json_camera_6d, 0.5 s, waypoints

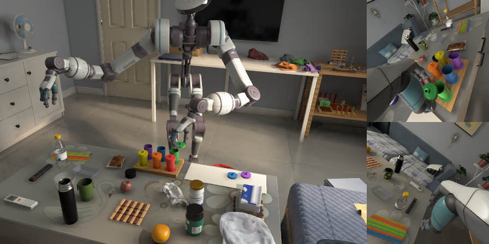R -796 -112 1685, -4 94 34, -19 33 -92, 27, tips 21 25 153, 22 90 154, 9 54 93. L -21 125 1683, -3 91 40, 77 -24 59, 52, tips 21 -19 153, 30 -92 154, 5 -90 155. Camera 967, 3 -91 -41
{"right": {"position": [-0.796, -0.112, 1.685], "rotation": [0.980, 0.102, -0.169, -0.194, 0.330, -0.924], "gripper": 0.027, "thumb": [0.021, 0.025, 0.153], "index": [0.022, 0.090, 0.154], "middle": [0.009, 0.054, 0.093]}, "left": {"position": [-0.021, 0.125, 1.683], "rotation": [-0.638, -0.327, 0.697, 0.770, -0.239, 0.592], "gripper": 0.052, "thumb": [0.021, -0.019, 0.153], "index": [0.030, -0.092, 0.154], "middle": [0.005, -0.090, 0.155]}}

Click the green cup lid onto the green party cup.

{"right": {"position": [-0.796, -0.112, 1.685], "rotation": [0.980, 0.101, -0.169, -0.193, 0.330, -0.924], "gripper": 0.027, "thumb": [0.021, 0.026, 0.153], "index": [0.022, 0.090, 0.154], "middle": [0.009, 0.054, 0.092]}, "left": {"position": [-0.051, 0.128, 1.692], "rotation": [-0.446, -0.376, 0.813, 0.895, -0.154, 0.420], "gripper": 0.037, "thumb": [0.022, -0.030, 0.152], "index": [0.030, -0.085, 0.153], "middle": [0.006, -0.087, 0.154]}}
